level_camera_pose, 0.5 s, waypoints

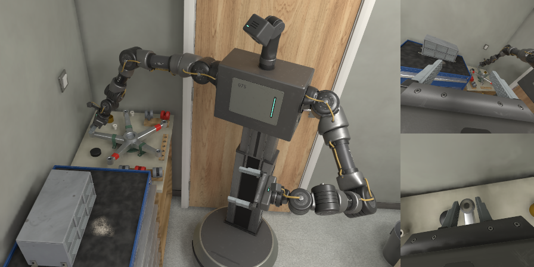R -550 1256 1496, -58 81 -1, -3 -1 100, 37. L 162 877 783, -92 7 38, 36 -23 90, 110. Base. Camera 1360, 3 64 76, 100 -4 0
R362814624442581499497499600037 L541719446408507538536477590110 B500500500

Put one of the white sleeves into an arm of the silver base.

R364810622444583497495500600038 L540719446
